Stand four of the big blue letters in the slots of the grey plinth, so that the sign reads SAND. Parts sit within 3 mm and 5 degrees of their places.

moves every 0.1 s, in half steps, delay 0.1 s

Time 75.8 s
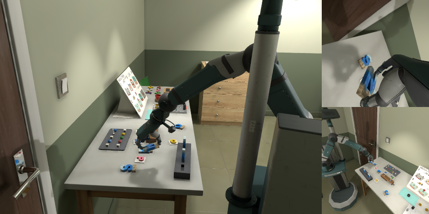C520 R490630483517591538403521492044t514506625i515585625m506545562e573528432

R501508478501496504500 B500500500
R502520453504492509500
R502532429509486516500
R504544413510484520500
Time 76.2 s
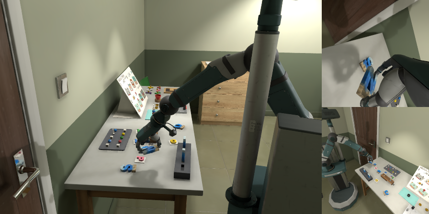C520 R489633477511591541402517489044t514506625i515585625m506545562e574526428

R506562420510486522500
R506576440510490522500
R503574466507494518500
R501560484504496511500
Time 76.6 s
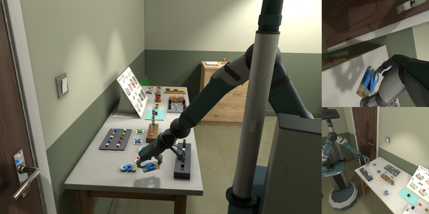C520 R490649462492587548402502480044t515506625i515585625m506545562e569529427

R499542494
R498526498
R500512498
hold
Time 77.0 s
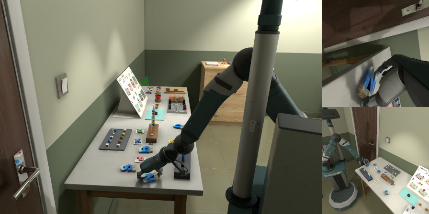C520 R490655461490587549402500480044t515506625i515585625m506545562e565532428

hold
R500500500
R500500502500500500500t501514499i501485499
Rt500505500i500495500
R500500500t500499500i500501500
Rt500497500i500503500
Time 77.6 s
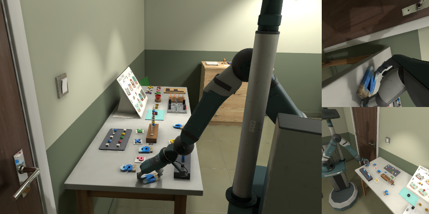C520 R490655461490587549402500480047t515504624i515587625m506545562e565532428

Rt500496500i500505500
Rt500494500i500509500m500499505
Rt500497500i500506500m500499506
Rm500500507
R500496500m500500506
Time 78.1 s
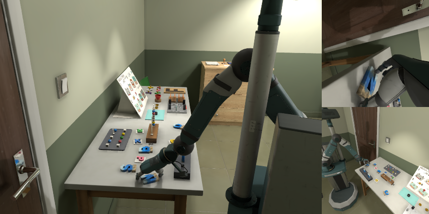C520 R490655461490587549402500480056t514499624i515594625m506544567e565532428

R500484500m500500505
R498468502
R491452506496504501500m500500502
R479444512489510502500
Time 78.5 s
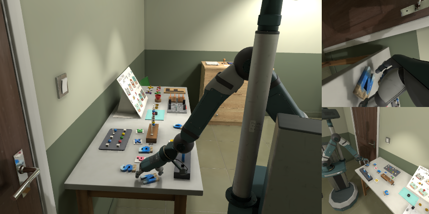C520 R489651462490587549402500480055t514499625i515594625m506544573e568529427

R463448521481522504500
R449462528470532506500
R444476531466538507500
R444486531464540507500
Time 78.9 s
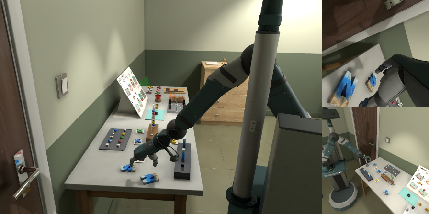C520 R481641466495594535400495499055t514499625i515594625m506544574e568530428

R446490532464542507500
R448490532466542507500
R448490532468542508500
R448490532468542508500
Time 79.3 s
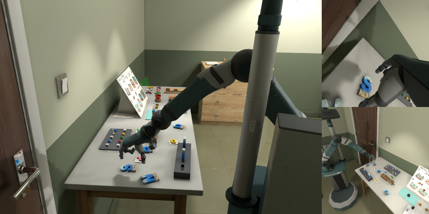C520 R469639472497599510405494531055t515499625i515594625m506544574e562535432

R451492529472536506500
R456492526478530506500
R465492521485522505500
R474494517489516504500
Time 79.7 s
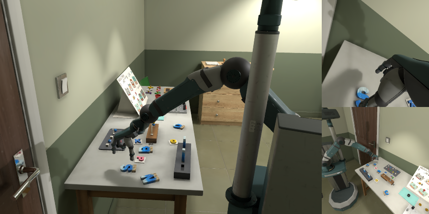C520 R459638477494599492416499555055t514499625i515594625m506544574e557542436

R486498509
hold
hold
hold
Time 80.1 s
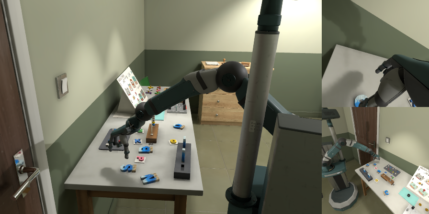C520 R456637478492599489419500559055t514499625i515594625m506544574e556543436

hold
B497500497
B491500492
B483500487
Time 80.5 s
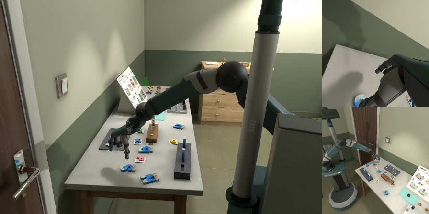C520 R457637479492599489420500560055t514499625i515594625m506544574e555543436

B476500482
B470501477
R502498502500502500500 B464501472
B458501469
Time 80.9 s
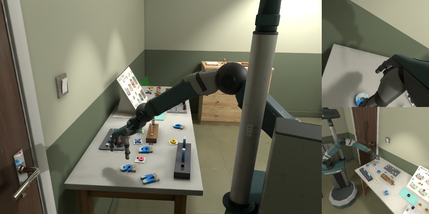C520 R458637478491599489424500566055t514499625i515594625m506544574e553543428

B452501464
B447502458
B442502453
B438503451
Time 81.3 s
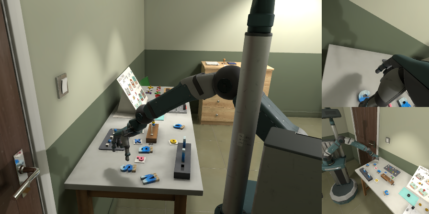C520 R459637475490599491434500575055t514499625i515594625m506544574e548543414

R500500500 B435503449
B432503447
B429504445
B427504442
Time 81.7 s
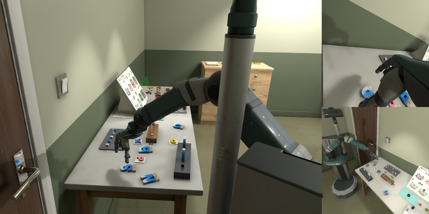C520 R461637472488599492446500584055t514499625i515594625m506544574e539543398

B427504442
B427504443
B427504442
B427504443
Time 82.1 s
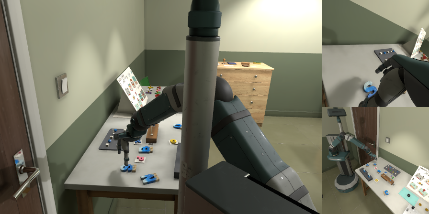C520 R462637468487599495462500592055t514499625i515594625m506544574e526543381

B429504444
B431504446
B434504449
B438503452
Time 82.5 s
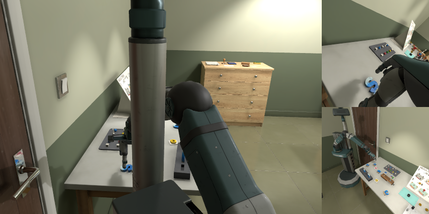C520 R463637465487599497477500597055t514499625i515594625m506544574e511543368

B442503456
B446503459
B451502462
R500500500 B457502467
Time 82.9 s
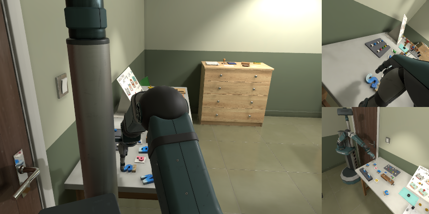C520 R463637462486599499490500600055t514499625i515594625m506544574e498543360

B462502471
R500500500 B469501477
B475501483
R499500498 B482501488
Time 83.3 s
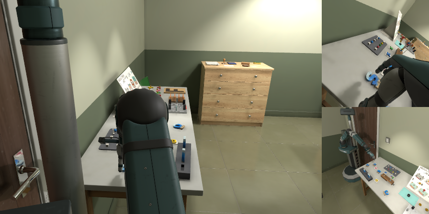C520 R462637460486599500498500600055t515499625i515594625m506544574e489543356

R502500499500500500500 B489501492
R500500500
hold
hold
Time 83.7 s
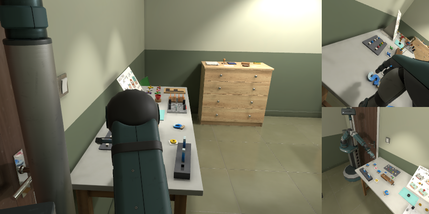C520 R461637460486599500499500600055t514499625i515594625m506544574e487543355

hold
hold
hold
hold
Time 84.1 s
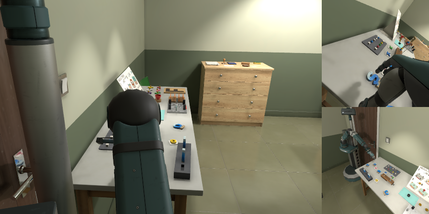C520 R461637460486599500499500600055t514499625i515594625m506544574e488543355

hold
hold
R500504516t500511500i500488500 B500500500
R501510534
R499520554500502500500t500510500i500489500
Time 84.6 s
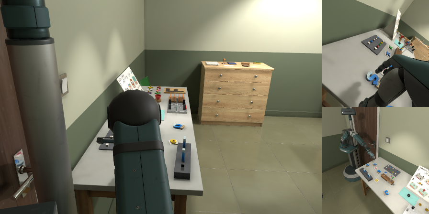C520 R462638463486599500499500600042t515507625i515585626m506544574e487546358

R497526564t500503500
R499534559501502501500t500503500
R500538551501502501500
R501536531t500503500
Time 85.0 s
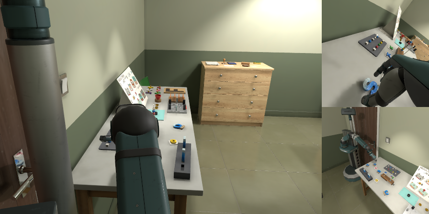C520 R461644474486599500501500600036t515511625i515580626m506544574e486559367

R502530514t501501500i501496500
R501516504t501507499i501490499m500500498
Rt500502500i500497500m499500500
Rt500499500i500504500m500500501
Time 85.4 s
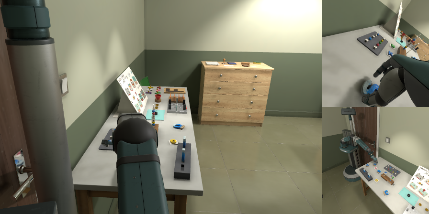C520 R461649478486599500501500600028t515516624i516574625m506544573e486563369

Rt500498500
R502502499500500500500i500504500
R499516498
R499528498500498500500
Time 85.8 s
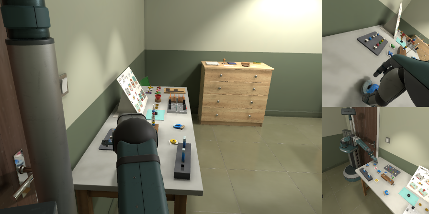C520 R461650478486599500501500600033t515514624i516580625m506544574e486564369

R498528501
R500520500
R500510500500500500500
hold
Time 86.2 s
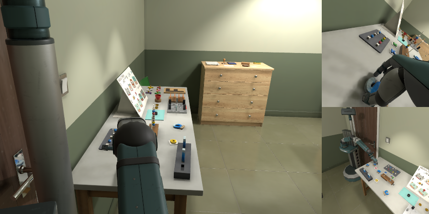C520 R461655478486599500500500600033t515514624i516580625m506544574e486566370

R500500500
hold
Rt500506500i500495500
hold
Ri500495500
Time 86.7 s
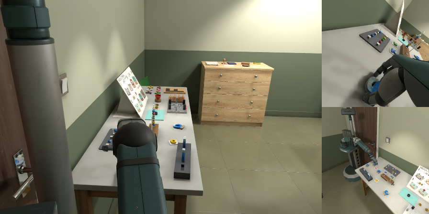C520 R461655478486599500500500600027t515518624i516576625m506544574e486566370

Rt500504500i500495500
Rt500503500i500495500
Rt500499500i500499500
Rt500506499i500494499m500500499
Rt501513497i501487497m500500497
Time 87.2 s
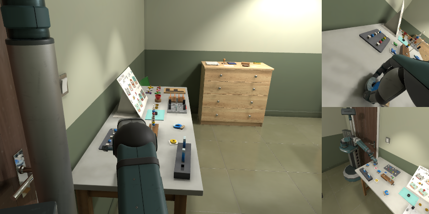C520 R461655478486599500500500600024t515519624i515573626m506544574e486566370

R500498500t501519496i502482496
R499484498t501517496m500500497
R500468497t501518496i502482495m500500497
R500448494501502502500m500500497
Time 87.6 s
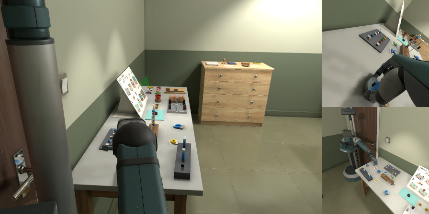C520 R461653478486599500500500600021t515522624i516571625m507544571e486564369

R498434489505506506500m500500497
R493428474513516518500i502483496m500500497
R489434457521524530500
R484452442525528537500t501519496m500500497
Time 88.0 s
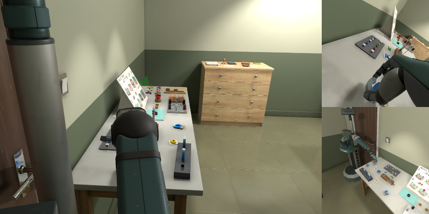C520 R459638473475596512512491599021t515521624i515571625m507544567e487550361

R483474432526526541500
R482486431526524544500m500500497
R484488434524522545500
R484490437523520547500
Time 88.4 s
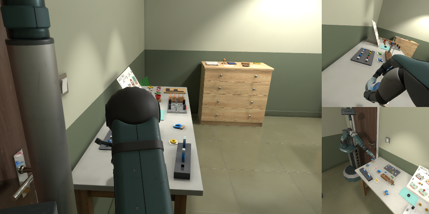C520 R455633461454582533532481593021t516522624i515571625m507544564e487538351

R484490437522516550500
R485490438524514551500
R487490440522512552500
R487492440522508552500
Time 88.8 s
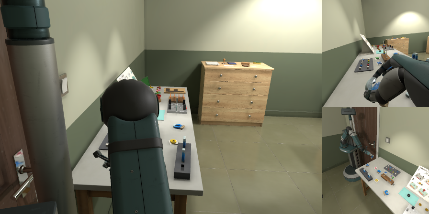C520 R452630448434554552550481584021t516522624i515571625m507544563e486537349

R487492437522504552500
R486492435519500552500
R488490436519498552500
R488490438517496546500
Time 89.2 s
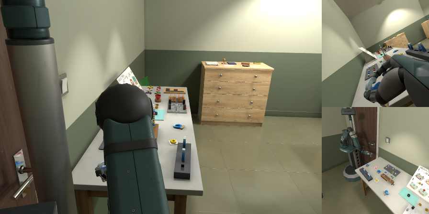C520 R449626435421517559558490581021t516522624i515571625m507544563e482541352

R488492444513494539500
R490494455510494529500
R492494467507494520500
R495496483
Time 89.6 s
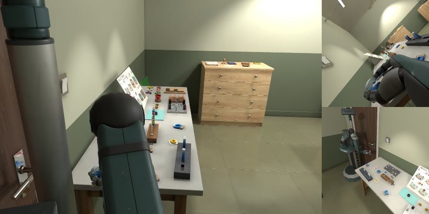C520 R448623424418491556557498582021t516522624i515571625m507544563e479545355

hold
hold
hold
B502500501
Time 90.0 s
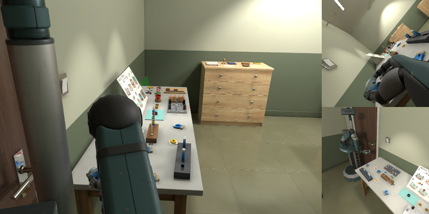C520 R447623423418489556556499583021t515522624i515571625m507544563e479545355

Rt500518496m500501500 B506500503
B513500506
B521500510
B528500513
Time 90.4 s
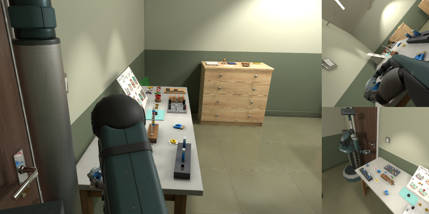C520 R449623423417489554554499584021t515522624i515571625m507545563e482545356

B534500515
B541501518
B547501522
R500500500 B552501524
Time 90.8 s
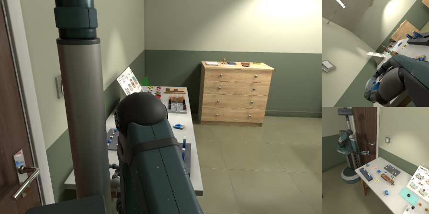C520 R458623426414489549550499587021t515522624i515571625m507545563e495545361

B556501526
B561502530
B565502532
B568502533
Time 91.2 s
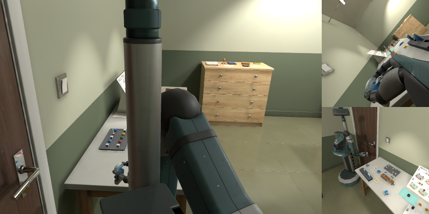C520 R471623430410489541542499591021t515522624i515571625m507545563e513545369

B570502534
B572502535
B573502535
B574503536
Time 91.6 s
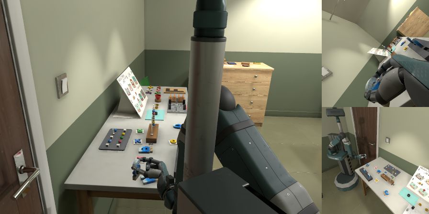C520 R486623437406489532532499595021t515522624i515571625m507545563e534545380

B573503537
B572502534
B570502532
B567502533
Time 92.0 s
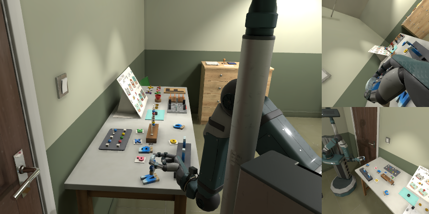C520 R500623446403489522522499598021t515522624i515571625m507545563e554545394

B564502532
B560502529
B556502527
B551502524
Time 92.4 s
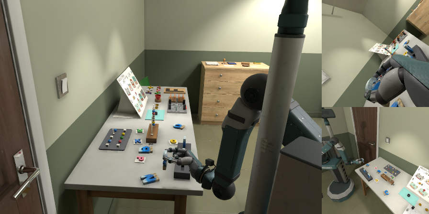C520 R510623454401489513513499599021t515522624i515571625m507545563e569545407

B546501521
B540501517
R502498500 B533501515
B526501513
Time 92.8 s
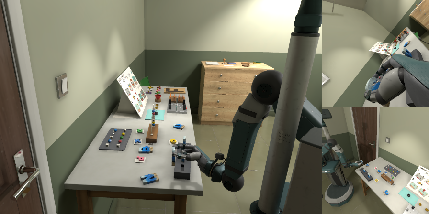C520 R518623460401489507507499600021t515522624i515571625m507545563e579545417

B519501509
B512501506
B505500503
hold
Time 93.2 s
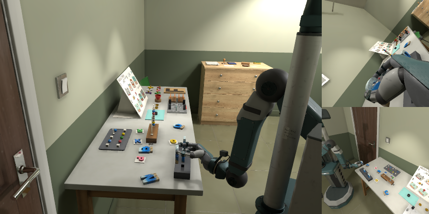C520 R520623463401489505505499600021t515522624i515571625m507545563e582545421

hold
hold
hold
R500500500
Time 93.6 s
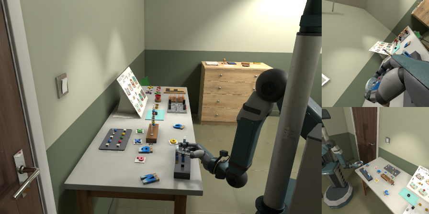C520 R520623462401489505505499600021t515522624i515571625m507545563e582545421

hold
hold
hold
R513512514500504500500
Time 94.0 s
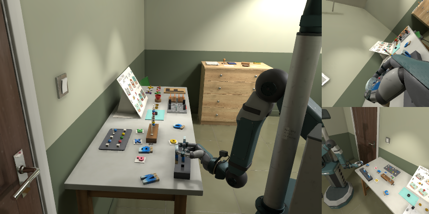C520 R520623462401489505505499600021t515522624i515571625m507545563e582545421

R525526528502508502500
R533540537502510502500
R533548535502510502500
R525544526502508502500
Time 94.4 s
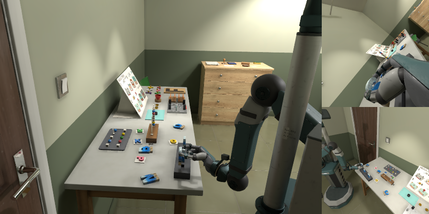C520 R526631469401488511512497599021t515522624i515571625m507545563e580553428

R515534516
R507520505500502500500
hold
hold
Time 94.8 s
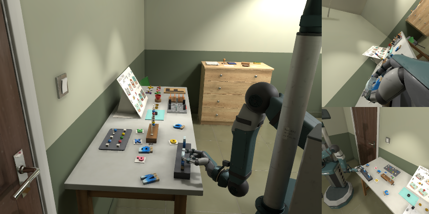C520 R527635471402487513514497599021t514522624i515571625m507545563e579558431

hold
R500502502500500502500
R500508502501500504500
R500512502
R500514500
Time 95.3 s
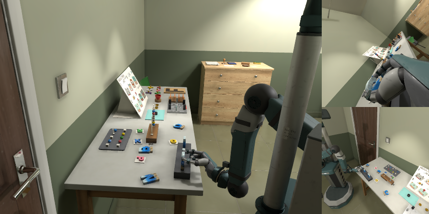C520 R527637471402486513514497599021t514522624i515571625m507545563e579560432

R500516500t502518496
R500520500
R500514500
hold
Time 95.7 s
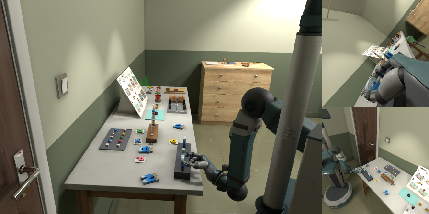C520 R527640471402485513514497599021t515522624i515571625m507545563e577563433

hold
Rt501509498i501491498
Rt499500500i500499500
Rt500498500i500502500
Rt500496500i500504500
Rt500494500i500505500m500499503
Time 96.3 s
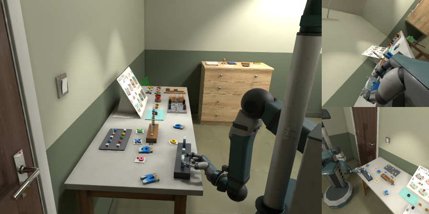C520 R527640471402486513514497599025t515519624i515574625m507545563e577563433

Ri500505500m500499507
Rt500498500i500503500m500498507
Ri500501500m500500506
R510498498m500500504
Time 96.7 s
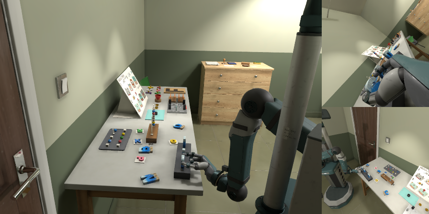C520 R527640471402486513514497599031t515515624i515579625m507543571e577563433

R524498496500504500500m500500503
R540490495500506498500
R548478497501508492500
R546470508502510479500
